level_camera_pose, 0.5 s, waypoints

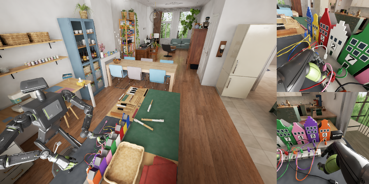R -532 963 529, 43 79 44, 72 -1 -69, 11, tips 15 28 124, 15 65 125, 6 44 74, -10 40 66, -22 39 60. L -353 1025 740, 52 74 -43, -62 -2 -78, 12, tips 15 -28 124, 15 -66 125, 6 -43 74, -10 -41 63, -22 -40 57. Base. Camera 1077, -1 51 86, 100 2 0
R367741382543579544572499431011t500500500i500500500m500500500r500500500l500500500 L412756435552574457438498422012t500500500i500500500m500500500r500500500l500500500 B500500500

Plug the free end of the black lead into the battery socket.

L410754436552574457438498422011t500499500r500501503l501501502
